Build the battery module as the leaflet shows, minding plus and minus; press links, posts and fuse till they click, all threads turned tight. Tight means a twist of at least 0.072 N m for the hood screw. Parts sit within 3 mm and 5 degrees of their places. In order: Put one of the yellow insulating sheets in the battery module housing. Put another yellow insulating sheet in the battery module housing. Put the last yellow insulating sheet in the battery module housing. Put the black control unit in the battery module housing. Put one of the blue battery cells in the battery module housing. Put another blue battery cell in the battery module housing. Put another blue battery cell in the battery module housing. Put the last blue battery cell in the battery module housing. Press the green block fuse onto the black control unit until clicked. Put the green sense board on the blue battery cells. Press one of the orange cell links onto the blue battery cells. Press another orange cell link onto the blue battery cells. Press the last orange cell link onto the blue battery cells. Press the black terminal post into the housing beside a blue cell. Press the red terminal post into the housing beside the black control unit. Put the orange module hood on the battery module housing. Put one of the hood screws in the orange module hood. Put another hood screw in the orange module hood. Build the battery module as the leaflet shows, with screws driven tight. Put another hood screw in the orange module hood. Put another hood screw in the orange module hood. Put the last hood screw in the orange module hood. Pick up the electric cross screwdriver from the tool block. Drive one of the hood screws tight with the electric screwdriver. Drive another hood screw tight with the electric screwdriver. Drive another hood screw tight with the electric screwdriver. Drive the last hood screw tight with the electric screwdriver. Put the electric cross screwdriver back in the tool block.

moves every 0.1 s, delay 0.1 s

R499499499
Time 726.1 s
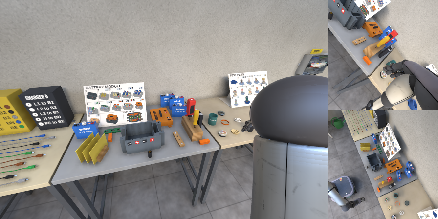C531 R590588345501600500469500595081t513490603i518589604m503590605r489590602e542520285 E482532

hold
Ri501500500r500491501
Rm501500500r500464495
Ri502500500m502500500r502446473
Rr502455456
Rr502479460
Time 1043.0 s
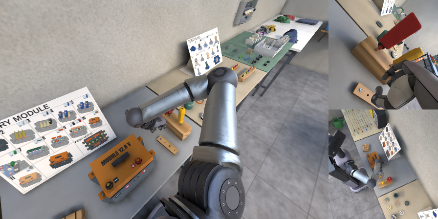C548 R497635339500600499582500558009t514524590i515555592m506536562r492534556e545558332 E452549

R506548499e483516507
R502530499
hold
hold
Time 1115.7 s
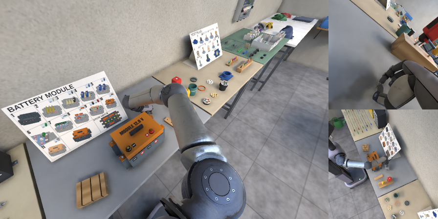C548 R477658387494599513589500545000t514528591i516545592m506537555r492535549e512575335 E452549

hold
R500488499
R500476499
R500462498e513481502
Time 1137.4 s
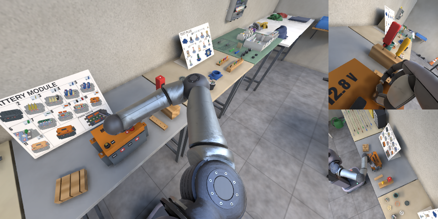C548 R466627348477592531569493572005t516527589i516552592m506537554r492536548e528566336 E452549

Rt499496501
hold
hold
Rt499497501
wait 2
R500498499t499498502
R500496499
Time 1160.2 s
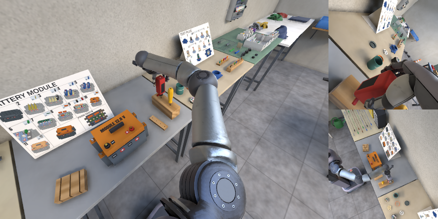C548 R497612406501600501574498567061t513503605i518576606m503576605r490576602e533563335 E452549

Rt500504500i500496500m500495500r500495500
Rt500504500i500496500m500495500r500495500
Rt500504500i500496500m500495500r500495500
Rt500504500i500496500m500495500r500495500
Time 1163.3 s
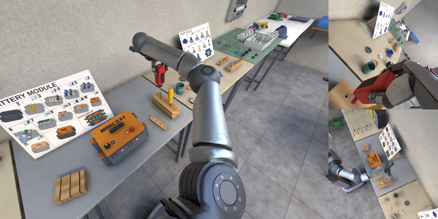C548 R497594405501600501573499569036t514514604i518563605m504563605r490562602e534558333 E452549

R489488460500454500500
R487490459500451500500
R486490459500451500500
R486491459500450500500
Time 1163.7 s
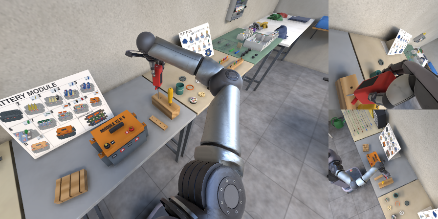C548 R493589393500600501528499596036t513514604i518562605m504563605r490563602e550560330 E452549

R487491459500451500500
R487491459500450500500
R487490459500451500500
R487490459500451499500
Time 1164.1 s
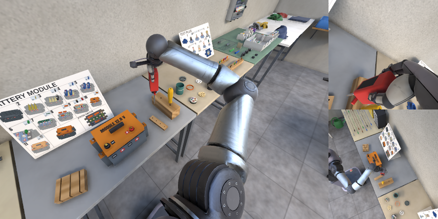C548 R488586380500600501471499596036t513514604i518562605m504563605r490563602e561565326 E452549

R486490460500451500500
R486491460499450500500
R486491460499450500500
R487491460499450500500
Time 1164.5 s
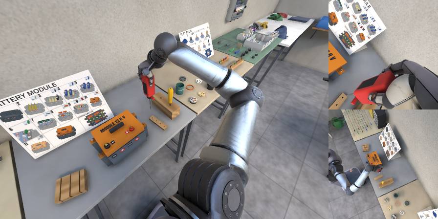C548 R484584366500600501424499565036t513514604i518562605m504563605r490563602e565569323 E452549

R487491460500451500500
R487491460500452500500
R487492463499455500500
R490501471499464500500
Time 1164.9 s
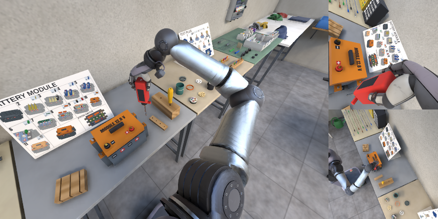C548 R480581353500600501401500513036t513514604i518562605m504563605r490563602e564567324 E452549

R493510480499475500500
R496512489
hold
hold
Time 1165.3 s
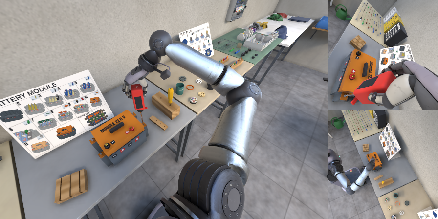C548 R477584346500600500402500479036t513514604i518562605m504563605r490563602e562566325 E452549

hold
R500499498500500500500
hold
R500499499
R500499500
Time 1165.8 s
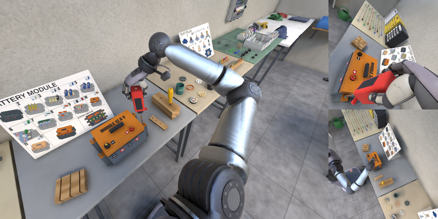C548 R477584345500600500403500478036t513514604i518562605m504563605r490563602e562566325 E452549

R500500500
R500501500
R500502500
R500502499
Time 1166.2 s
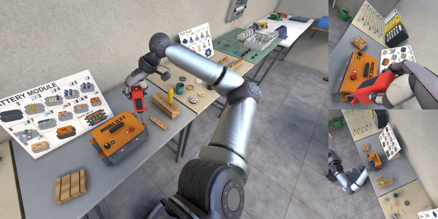C548 R477585346500600500403500478036t513514604i518562605m504563605r490563602e562566325 E452549

R500502499
R500503498
hold
hold
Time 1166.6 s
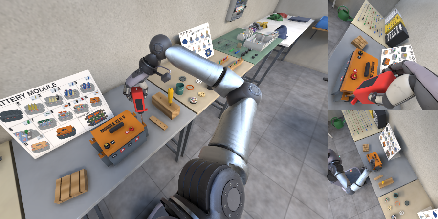C548 R477586346500600500403500478036t513514604i518562605m504563605r490563602e563567325 E452549

hold
R499501499
R499504499
R499506499
R499506499
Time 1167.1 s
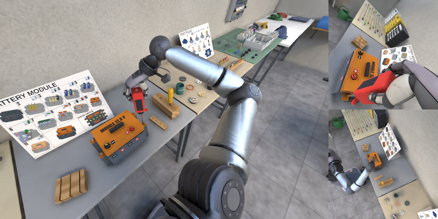C548 R477587346499600500403500478036t513514604i518562605m504563605r490563602e563567325 E452549

R498506500500501500500
hold
R498506501
R498506500
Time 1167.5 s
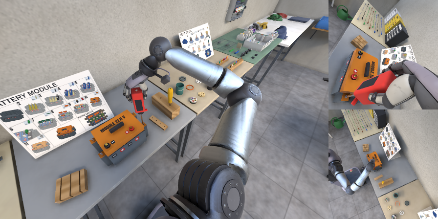C548 R477587346499600501402499478036t513514604i518562605m504563605r490563602e563567325 E452549

hold
R499506500
R499506501499501499500
R499506501
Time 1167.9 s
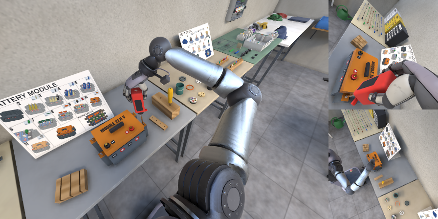C548 R477587346499600501402499479036t513514604i518562605m504563605r490563602e563567325 E452549

hold
R499507500500501500500
Rt504541483i499476492m500486495r500494499
R499506500
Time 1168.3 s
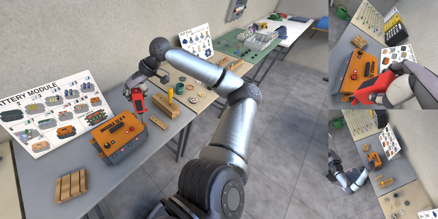C548 R477587346499600500402499480036t513514604i518562605m504563605r490563602e563567325 E452549

hold
hold
R499506501
R499506501500501499500
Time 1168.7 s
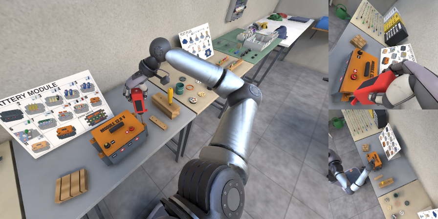C548 R477587346499600501402499480036t514514604i517562605m503562605r489562602e563567325 E452549

hold
R499506500
R498507500499501500500
hold
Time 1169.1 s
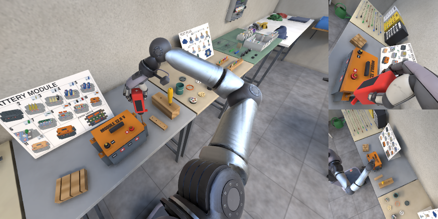C548 R477588346500600501402500481036t514514604i517562605m503562605r489562602e563567325 E452549

R499506501
hold
R499506501
R499507500
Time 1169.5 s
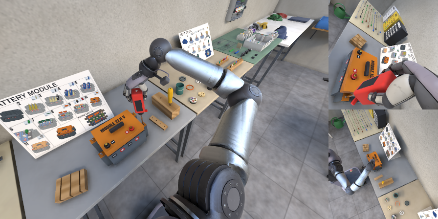C548 R477588346499600500402499482036t514514604i517562605m503562605r489562602e563568325 E452549

R499507500500501500500
hold
Rt502541483m500487496r500494499
hold
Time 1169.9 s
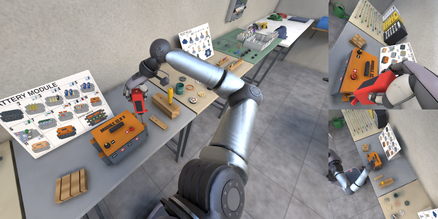C548 R477588346499600501402499482035t514514604i517562605m503562605r489562602e563568325 E452549

R498506501499501499500
hold
hold
Ri500478493
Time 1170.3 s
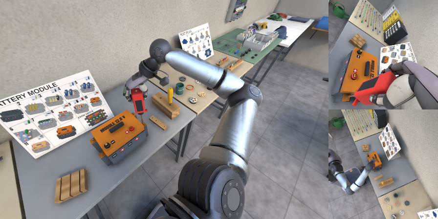C548 R477588346499600501402499483036t510514604i517561605m503562605r489563602e563568325 E452549

R499506502
R499507502500502500500t513542484i499481494r500492498
hold
R498499501500500500500t520543484i498485496r499491498
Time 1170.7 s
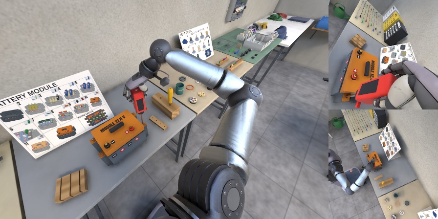C548 R477588346499600501402499482035t500513603i519557604m504562605r490567602e563568325 E452549

R497499501t522544483r499491499
hold
Rt522544482i499484495
Rt523544482
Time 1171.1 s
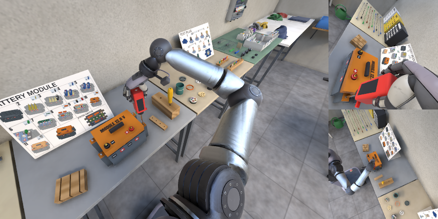C548 R477588345499600500402499480035t502513603i518558605m504563605r489567602e563568324 E452549

hold
R499500500500498500500t523545481
R499499500500492500500
R500499500500487500500
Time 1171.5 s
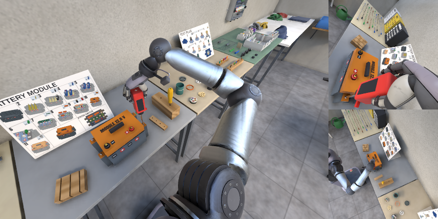C548 R477588346499600500403499477035t505513604i519558605m505563605r489567602e563567324 E452549

R500499500500485500500
R500498499500484500500t519544481i497481494r500492498
R500498499500483500500
R500496498500487500500t516543481i498478493m499486495
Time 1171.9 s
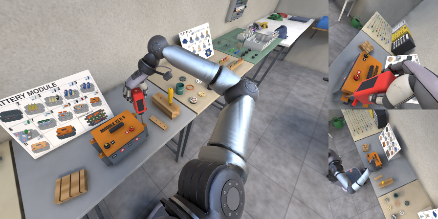C548 R477588346499600500409499459036t512513604i518561606m504563605r488564602e561565325 E452549

R500495498501492500500
R500492498501497500500
R501490498501499501500t509542482i498476492r501495499
R501488498
